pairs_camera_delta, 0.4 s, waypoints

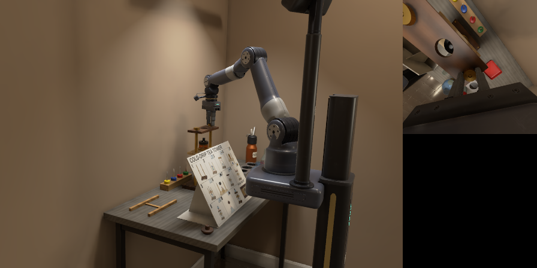R 50 -59 1898, -2 98 17, -56 -16 81, 28. Base. Camera 614, 3 -98 -18

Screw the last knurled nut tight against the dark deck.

position x=+0 y=+0 z=+0 rotation rx=-1.4 ry=+49.4 rz=+8.7 grip=-8 | base forward=+0 left=+0 turn_left=+0.0
